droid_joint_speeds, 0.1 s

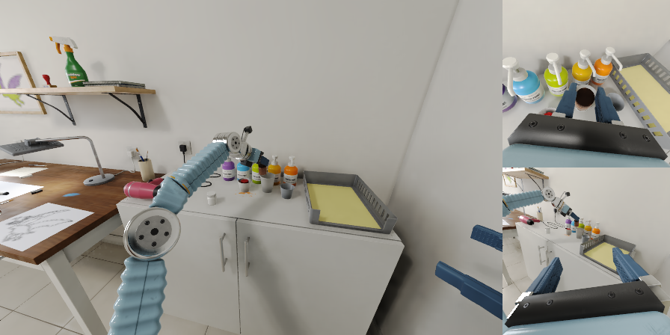R joints 6 -44 -14 126 56 54 74, 326 -272 174, 82 57 -7, 56 -76 34, 94. L joints 3 37 40 46 -33 51 170, 742 117 159, 76 -41 -51, -47 -88 0, 36. Torso joints 255. Camera 63 19 397, 91 19 -36, 21 -98 0

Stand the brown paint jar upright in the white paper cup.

[0.00, 0.00, 0.00, 0.00, 0.00, 0.00, 0.00, 0.00, -0.24, 0.32, -0.06, -0.47, -0.05, 0.10, -0.09, 0.65, 0.000]
